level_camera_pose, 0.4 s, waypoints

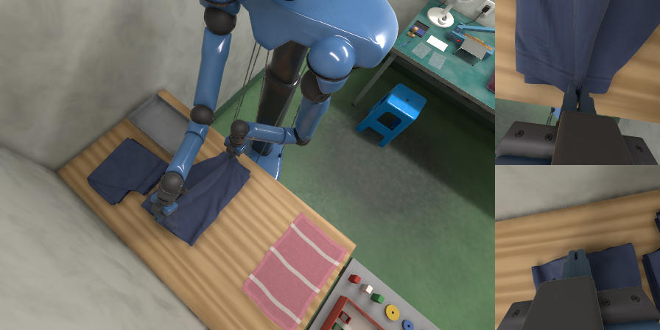R -283 1010 151, -36 83 -42, -76 0 65, 3. L 11 1097 474, -11 99 -13, -77 0 64, 8. Base. Camera 1178, 7 93 36, 100 -8 0
R429752288464583458424500565003 L503774368489599487423500564008 B500500500

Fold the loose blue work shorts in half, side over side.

R428753289464583457424500565001 L502774369490599487423501564005
